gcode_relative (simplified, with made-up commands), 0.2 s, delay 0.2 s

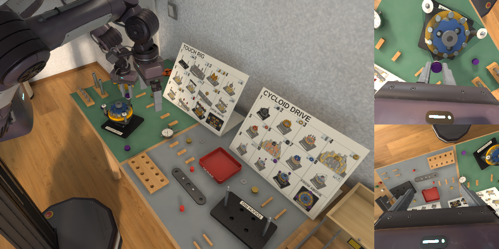R 485 -243 399, 0 0 -100, 0 100 0, 110. L 497 154 137, 0 0 -100, -78 63 0, 25. Base. Camera 300 -854 869, 33 65 -68, 89 -45 0

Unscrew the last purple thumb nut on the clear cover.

T1 G91 G1 X0.1 Y-0.3 Z-0.1
T2 G91 G1 X-0.2 Y0.1 Z-0.8 A-0.2 B-0.2 C12.5 S0.4
